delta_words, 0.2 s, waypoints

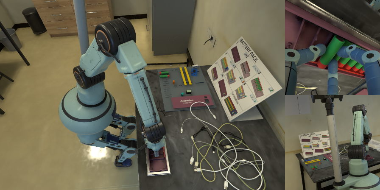R 26 832 364, 4 98 18, -7 -17 98, 21, tips 0 -21 146, 13 10 144, -15 10 145. Base. Camera 880, -4 77 64, 100 5 0

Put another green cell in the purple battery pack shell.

R right 1 down 5 tipnear 1 tipleft 3 close 15t500505498i498497499m502498499 B500500500
